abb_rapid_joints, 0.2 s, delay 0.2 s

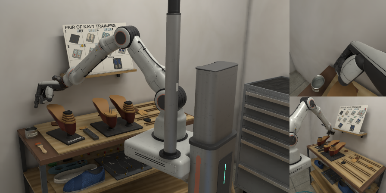R joints -10 36 93 106 19 -94, 816 242 156, 21 47 -85, 97 3 26, 0, tips 30 62 114, 25 68 177, 8 62 106, -14 57 94, -32 55 85. Torso joints 530. Base. Camera -755 1098 717, 64 -72 -29, -75 -66 0
MoveAbsJ [-9.6,35.7,93.3,105.7,18.9,-93.6], vmax, fine, tool0;
g_MoveTo 0.0;
Set_thumb [30.1,62.4,114.1];
Set_index [24.9,67.7,176.7];
Set_middle [8.4,62.1,105.5];
Set_ring [-14.3,56.7,93.8];
Set_little [-31.7,55.0,84.5];
Set_torso [529.6];
Set_base [0.0,0.0,0.0];

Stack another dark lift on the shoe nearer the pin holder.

MoveAbsJ [-9.2,35.0,99.2,138.6,26.7,-125.5], vmax, fine, tool0;
Set_thumb [30.5,62.8,114.4];
Set_index [24.4,68.4,176.8];
Set_middle [8.4,62.1,105.4];
Set_ring [-14.3,56.7,93.7];
Set_little [-31.6,55.0,84.4];
Set_base [0.0,-0.1,0.0];
